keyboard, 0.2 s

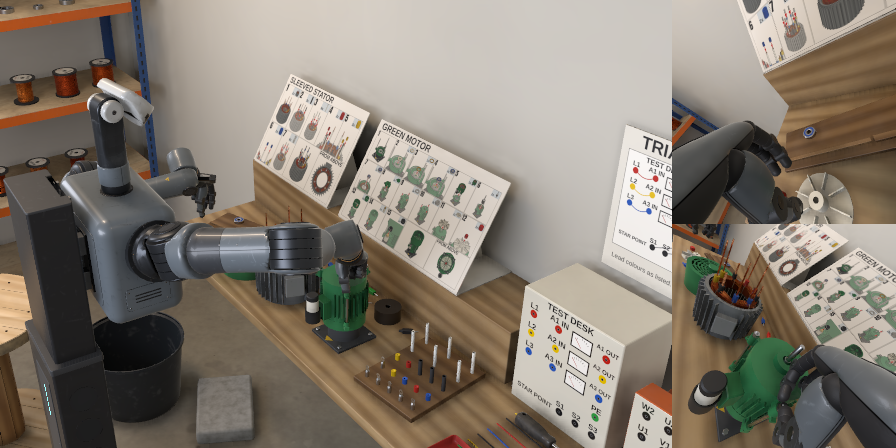R 31 1107 1704, 0 100 -1, 23 1 97, 0, tips 16 34 108, 25 53 109, 6 45 65, -13 42 58. L -389 1173 2235, 0 100 -1, -21 -1 -98, 36, tips 17 -20 123, 26 -73 125, 6 -73 125, -13 -40 67. Base. Camera 1292, 0 48 88, 100 0 0

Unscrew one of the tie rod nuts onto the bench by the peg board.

R> w1 q11 thumb 1 1 0 index 0 0 -1 L> x1
